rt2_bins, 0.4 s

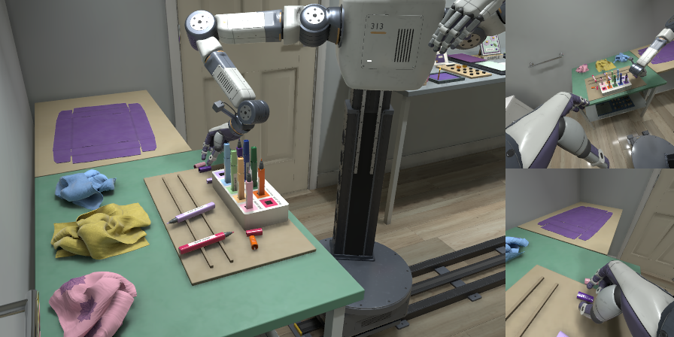R 255 -537 855, 29 -41 -86, -84 -53 -3, 16, tips 15 25 125, 15 68 126, 7 43 74, -10 40 66, -21 39 60. L 401 79 1254, -31 -16 -94, -60 80 6, 96, tips 15 12 123, 21 -106 124, 4 -106 125, -13 -107 122, -28 -104 102. Base. Camera 1503 -284 1456, -89 -8 -45, -9 100 0

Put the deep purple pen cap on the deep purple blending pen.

0 126 126 123 122 130 132 213 128 128 128 128 128 128 128 128 128 128 128 128 128 128 128 128 128 128 128 128 128 0 128 128 128 128 128 128 128 128 128 128 128 128 128 128 128 128 128 128
